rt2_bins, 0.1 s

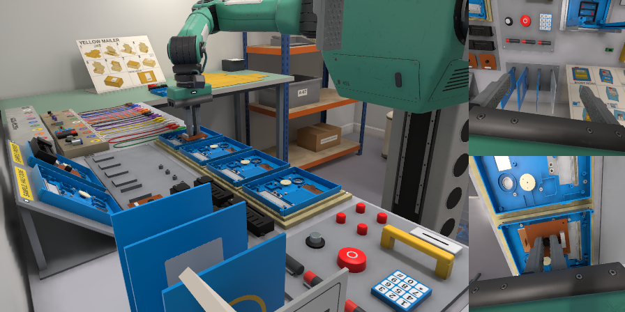R 450 -309 37, 0 0 -100, 99 12 0, 11. L 545 365 293, 0 0 -100, 0 100 0, 110. Camera 755 533 307, -42 -83 -37, -88 47 -5

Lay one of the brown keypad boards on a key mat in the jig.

0 128 128 126 128 128 128 255 128 128 128 128 128 128 0
